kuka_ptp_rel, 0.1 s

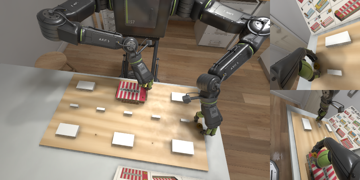R joints 96 19 -108 121 51 -55 71, 365 64 56, -2 0 -100, 68 73 -1, 14, tips 17 33 123, 23 60 125, 6 65 126, -10 41 57, -22 40 52. L joints 93 58 -111 101 49 -66 89, 540 340 28, 0 -1 -100, -86 -50 0, 40, tips 15 -19 124, 24 -74 125, 6 -74 125, -10 -40 66, -22 -39 60. Torso joints 335. Base. Camera 777 59 636, -54 -6 -84, -14 99 2

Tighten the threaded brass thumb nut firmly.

R: PTP_REL {A1 -1.05, A2 -3.75, A3 1.25, A4 -0.70, A5 0.09, A6 -9.88, A7 11.19}
R: GRIP(0.0)
R: SET_thumb({thumb_x 0.1, thumb_y 3.8, thumb_z -2.5})
R: SET_index({index_x -0.5, index_y -1.8, index_z -1.0})
R: SET_middle({middle_x 0.5, middle_y -2.1, middle_z -1.5})
R: SET_little({little_x -0.4, little_y 1.0, little_z -1.0})
